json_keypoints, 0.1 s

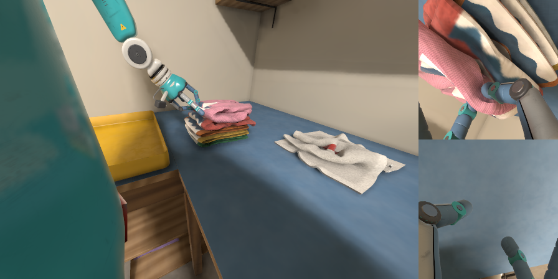R 475 -303 204, 1 0 -100, -98 -20 -1, 46, tips 0 -30 123, 96 0 108, 0 29 123, -97 0 108. L 391 487 118, 64 -15 -75, -73 16 -66, 1, tips 0 0 118, 96 0 108, 0 -14 122, -96 0 108. Base. Head 52 29. Camera 133 71 257, 54 69 -48, 78 -62 0
{"right": {"points": [473.9, -303.0, 323.8, 507.1, -296.1, 204.0, 442.1, -309.3, 203.6], "thumb": [0.0, -30.2, 123.0], "index": [96.4, 0.0, 108.2], "middle": [0.0, 29.5, 122.9], "ring": [-96.6, 0.0, 108.1]}, "left": {"points": [313.8, 505.1, 208.3, 383.5, 488.4, 111.4, 398.8, 485.0, 125.4], "thumb": [0.0, 0.1, 118.3], "index": [96.0, 0.0, 108.4], "middle": [0.0, -14.3, 121.6], "ring": [-96.4, 0.0, 108.1]}, "base": [0.0, 0.0, 0.000], "head": [0.901, 0.500]}

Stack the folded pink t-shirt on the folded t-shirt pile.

{"right": {"points": [474.0, -303.0, 323.2, 507.1, -296.2, 203.4, 442.1, -309.4, 203.1], "thumb": [0.0, -30.6, 122.7], "index": [96.5, 0.0, 108.2], "middle": [0.0, 29.4, 123.0], "ring": [-97.5, 0.0, 108.1]}, "left": {"points": [314.8, 504.7, 201.2, 391.6, 486.8, 110.2, 405.2, 483.7, 124.5], "thumb": [0.0, -7.1, 113.2], "middle": [0.0, -1.7, 115.4]}}
